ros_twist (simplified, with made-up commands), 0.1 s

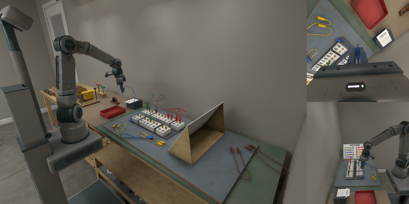R 501 75 257, 21 8 -97, 59 79 19, 12. Base. Camera -227 -967 629, 67 65 -36, 68 -73 -4

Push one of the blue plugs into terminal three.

twist: {linear: {x: 0.070, y: -0.179, z: -0.030}, angular: {x: -0.30, y: -0.26, z: 0.67}}
gripper: {position: 0.000}
cmd_vel: {linear: {x: 0.000, y: 0.000}, angular: {z: 0.00}}
